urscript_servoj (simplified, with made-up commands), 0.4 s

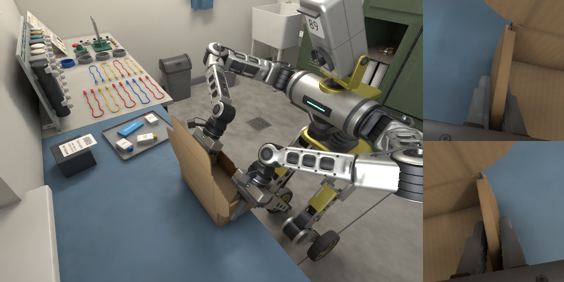R joints 113 33 -116 108 -114 62 -96, 538 -113 843, 61 2 -79, 2 -100 -2, 16. L joints 114 31 -119 109 -115 63 -91, 529 114 830, 60 1 -80, 2 -100 0, 9. Torso joints 243. Base. Camera 765 422 1428, -38 -67 -64, -86 51 -2
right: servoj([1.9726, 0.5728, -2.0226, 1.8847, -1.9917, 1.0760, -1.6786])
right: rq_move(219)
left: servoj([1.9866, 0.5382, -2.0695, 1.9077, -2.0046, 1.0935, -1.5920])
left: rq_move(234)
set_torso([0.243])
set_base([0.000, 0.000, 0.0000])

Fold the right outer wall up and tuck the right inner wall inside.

right: servoj([1.9627, 0.5809, -2.0072, 1.8807, -1.9987, 1.0978, -1.5756])
right: rq_move(242)
left: servoj([1.9797, 0.5405, -2.0772, 1.9195, -2.0426, 1.0840, -1.5738])
left: rq_move(240)
set_base([0.000, 0.000, -0.0001])
